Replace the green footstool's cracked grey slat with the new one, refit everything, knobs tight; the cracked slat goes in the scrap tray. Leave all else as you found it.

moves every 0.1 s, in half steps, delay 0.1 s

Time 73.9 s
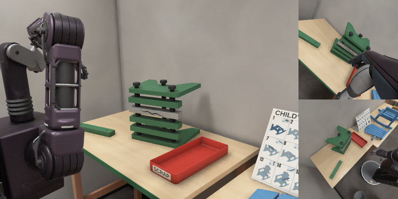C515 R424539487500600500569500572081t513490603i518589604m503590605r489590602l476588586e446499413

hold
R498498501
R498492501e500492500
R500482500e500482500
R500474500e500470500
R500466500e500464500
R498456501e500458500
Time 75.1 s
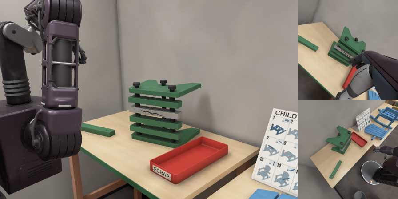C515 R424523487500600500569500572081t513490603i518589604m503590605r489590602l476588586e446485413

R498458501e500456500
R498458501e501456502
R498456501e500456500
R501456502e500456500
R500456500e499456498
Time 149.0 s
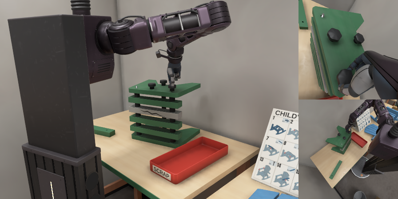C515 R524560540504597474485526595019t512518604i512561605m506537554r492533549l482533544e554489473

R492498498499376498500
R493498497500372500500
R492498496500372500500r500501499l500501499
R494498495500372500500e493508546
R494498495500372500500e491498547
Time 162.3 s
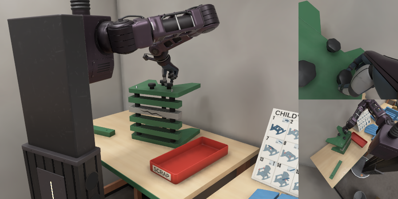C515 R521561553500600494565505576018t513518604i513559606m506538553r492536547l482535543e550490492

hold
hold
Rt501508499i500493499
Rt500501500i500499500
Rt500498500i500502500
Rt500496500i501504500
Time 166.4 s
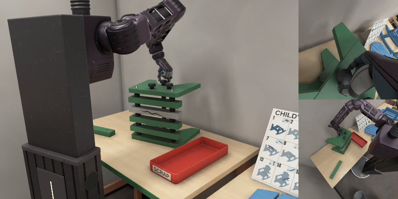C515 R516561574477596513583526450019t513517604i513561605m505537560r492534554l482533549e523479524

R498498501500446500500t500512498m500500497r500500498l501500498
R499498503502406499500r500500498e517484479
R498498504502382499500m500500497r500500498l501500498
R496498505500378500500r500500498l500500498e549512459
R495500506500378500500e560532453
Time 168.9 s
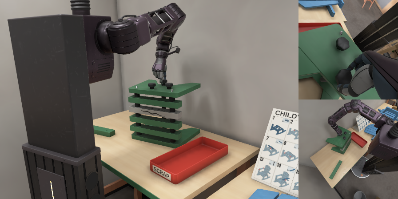C515 R515561574507597525471526408020t514516605i513559605m505538553r492535547l482535543e524485526

R502498499499464498500
hold
hold
hold
R497498499502504499500t500511498i501492499r500501500
R498498501500514500500t500504499i500497499
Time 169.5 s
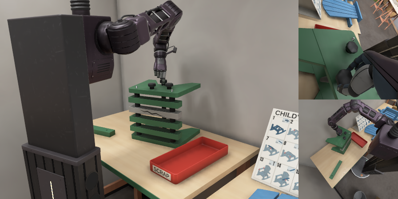C515 R516561574501597526495526403020t514516605i513559605m505538553r492535547l482535543e521483527

R496498501500554500500t500499500i500501500r500499500
R494498502500596500500t501496500i500502500r500499500e529524485
R494498502502620499500t501495500i500503500
R494500502500624500500
R492500503500626500500e545516466
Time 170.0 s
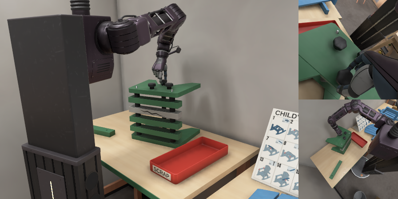C515 R516560574515597522444526421025t513513605i513564605m505538553r492534548l482535543e525486525

R493500505500624500500e554524455
R496498505500624500500m500499503r500500502l500500501e553522451
R497498502500624500500i500501500m500499506r500500503l501498503e545508452
R497498502500626500500i500502500m500499506l500498504
R498498504500626500500t500501500m500500505l500500503e521472464
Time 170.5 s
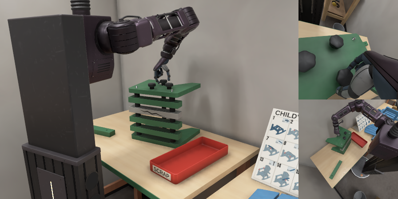C515 R516561574526596496404526513027t513511604i513565605m505537556r492534549l482534544e537490515

R499498506500624500500r500500502l500500502
R501498504501622502500m500500502l501499502
R501498502501612502500t499500500l501499502e461420510
R500498500500602500500m500500501r500500502e444418522
R500498500500596500500m500500501l500500501e452442521
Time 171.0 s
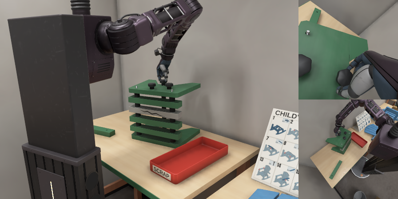C515 R516561575509597476464526590027t513512604i513566605m505536561r492534552l482533549e536477511

R500498500500596500500r500500502l500500501e469470514
R502498499500600500500e487492509
R503500498500608500500r500500501e505516507
R502500499502620499500r500500501e521544505
R501500497502626499500e525560507
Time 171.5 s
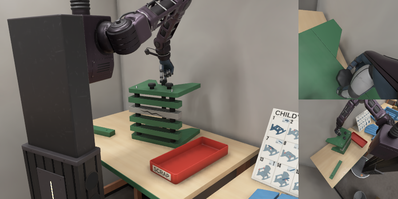C515 R516560574487596476545527585027t513512604i513566605m505536562r492534555l482533550e529470514

R502498496502626499500
R501498494500624500500
R495498493499624498500e464506539
R494500495499626498500e463508538
R495500493500622500500e468512534
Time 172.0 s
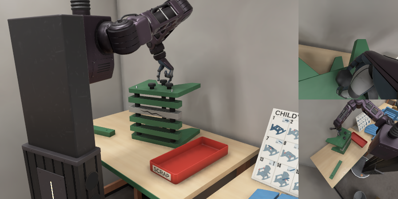C515 R516560574474597500596526499027t513512604i513566605m505536562r492534555l482533550e528479520

R497500495500586500500
R498498497500538500500
hold
hold
hold
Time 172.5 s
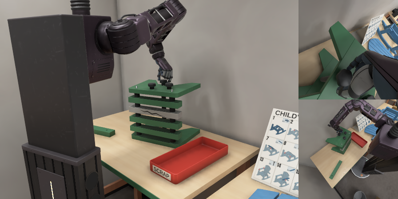C515 R516561574479597515578526443027t513512604i513566605m505536562r492534555l482533550e524480524

R497498502500498500500t500505500i500496500
R496498501500496500500
R497498499500492500500t500505500i500496500
R497500499500482500500t500504500i500496500
R498500501500446500500t500499500i500499500
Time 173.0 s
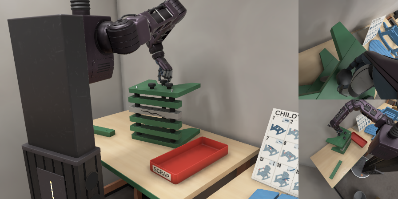C515 R516560574478597514581526447021t513516605i513563605m505536562r492534555l482533550e524480524

R499498503502404499500t500504499i500496500
R498498504502382499500t500510498i501491499m500500498r500500498l500500498e526484470
R496498505500376500500t500514497i502487497m500500497
R496498505500376500500r500500498l501500498e548514457
R495498503500376500500t500514497i502487497m500500497r500500498l501501498e560534449
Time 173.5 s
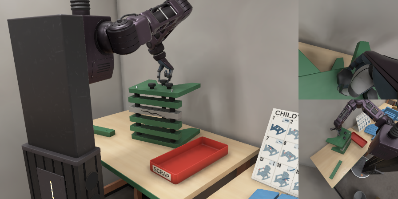C515 R516561574475597492592526528020t513517604i513562605m505536560r492534553l482533548e529478518

R495498503500376500500r500500498
R492498503500376500500m500500497r500500498l500500498
R491498501500374500500r500500498l500500498
R491498501501374502500
R493498500500374500500m500500498r500500498l500500498
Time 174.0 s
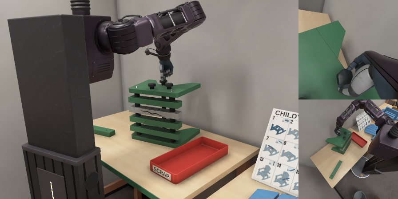C515 R516561575496597474518526595019t513517604i513561605m505536556r492534551l482533545e541485508

R492498498500376500500
R492498498500374500500m500500498r500501498l500501499e505544504
R493498497500374500500
R494498495500374500500e486534529
R494498495500374500500m500501499r499501499l500501499e478520535
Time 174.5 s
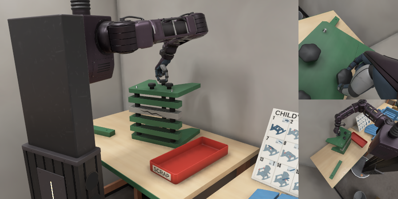C515 R516560574520597484425526561019t513517604i513561605m505536554r492535548l482534544e543496507

R494498495500372500500e469508543
R495498493500374500500e461488549
R497498492499374498500e450462554
R498498494501374497500e443448554
R499498496501374497500e438446551
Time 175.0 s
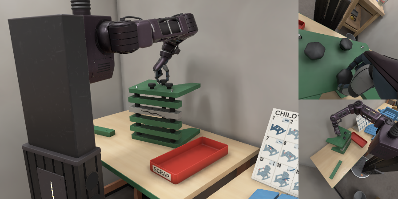C515 R516560574523597510411525461020t513517604i513561605m505537553r491536547l482535543e535495518

R499498496502374499500e436446544
R502498496501374497500e441450534
R502498496499384498500e454462522
R502498499499424498500
R499498498499468498500
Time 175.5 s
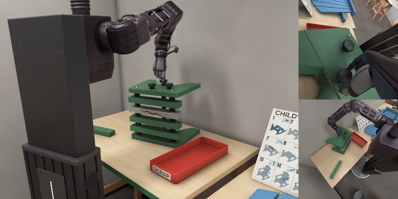C515 R516560574502597525489526404020t514517604i513561605m505537553r491536547l482535543e521483527

hold
hold
R497498499502504499500t499510498i501490498
R497498499502514499500t499503500i500497500
R496498501502552499500t500499500i500501500
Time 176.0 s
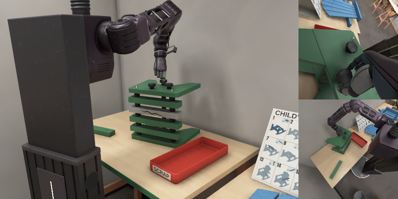C515 R516560574501597526493526404020t514517604i513562605m505537553r491536547l482535543e520482528

R493498500500592500500t501497500i500503500e527522486
R494500502500616500500t501497500i500503500
R496500501500618500500e541518472
R494498502500618500500e547516463
R494498502500620500500i500499500e552520456
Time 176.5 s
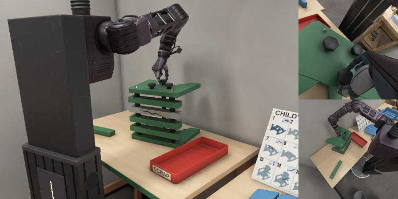C515 R516560574520597516424526441026t513513604i513566605m505537553r491536547l482535543e526486524

R495500503500620500500t500499500m500500502r500500501l500500501e551522455
R498500504500620500500i499500500m500500505l500499503e546514454
R499498506500620500500t499499500i499501500m500499506r500499505
R498498504500618500500m500499506r500499503l501498504e524480464
R499498503500618500500i500501500e519478467
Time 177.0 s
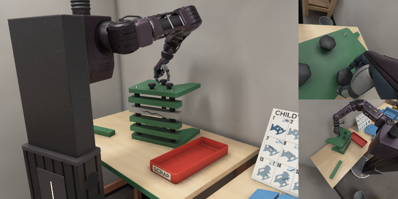C515 R516560575524596490411526537026t513513604i513566605m505537558r491535550l482534546e538489513

R499498503500620500500m500500503r500500502l501499503e512476475
R499498503500618500500
R499498503501616502500
R500498500500614500500r500500502l500500501
R502498499500612500500e468458517
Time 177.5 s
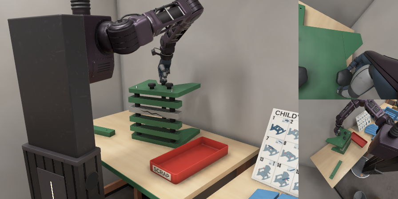C515 R516560575504597474485526595027t513512604i513566605m505536562r491535553l482533549e538479509

R502498499500612500500e491500511
R503500498502616499500e511534505
R505500497502620499500r500499501e514550510
R502500496502622499500
R499498496500620500500e473508535
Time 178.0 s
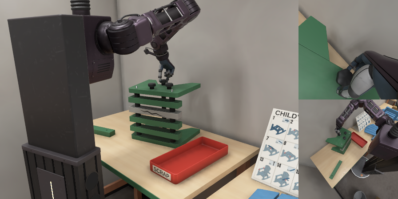C515 R516560574480597483573526564027t513512604i513566605m505536562r491534555l482533550e536480512

R495498496500620500500
R497498495500620500500e455490541
R498500494500620500500e452488540
R497498495499620498500
R494498495499618498500e463500531
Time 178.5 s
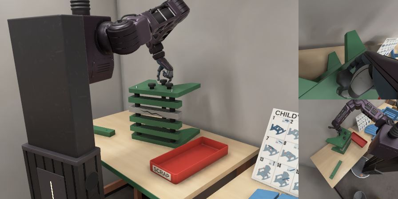C515 R516560574475596508591526469027t512512604i513566605m505536562r491534555l482533550e527480521

R495500496500586500500e472498522
R496498498500540500500
R496498498500510500500
hold
hold
